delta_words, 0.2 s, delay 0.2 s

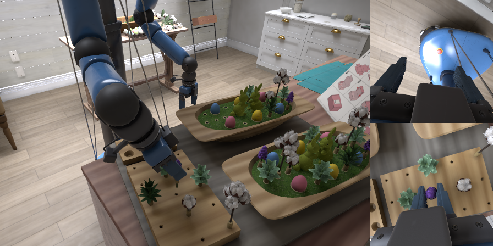R -10 417 417, 46 87 18, 36 0 -93, 23. L 30 657 1113, 0 100 0, -59 0 -81, 94. Base. Camera 1339, 1 57 82, 100 -2 0

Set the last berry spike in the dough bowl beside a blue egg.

R right 21 up 45 away 74 cw 1 close 2 L right 0 B500500500
